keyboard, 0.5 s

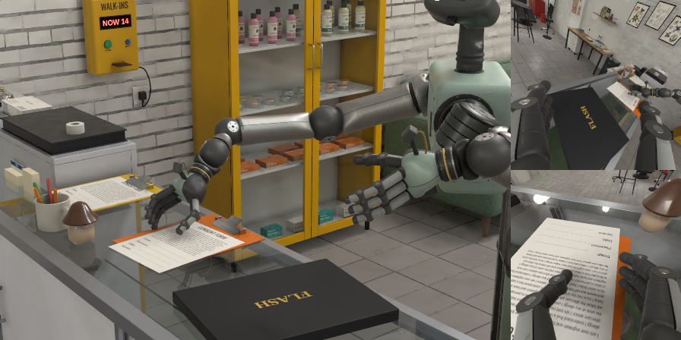R -227 766 1965, -49 58 -65, -83 -8 55, 70, tips 0 -45 145, 23 43 147, 0 43 147, -23 43 147. L 184 495 1463, -92 29 24, 15 -31 94, 126, tips 0 76 145, 23 -74 147, 0 -74 147, -23 -74 147. Camera 798, 0 30 95, 100 1 0

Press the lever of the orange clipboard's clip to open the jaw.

R> d11 s10
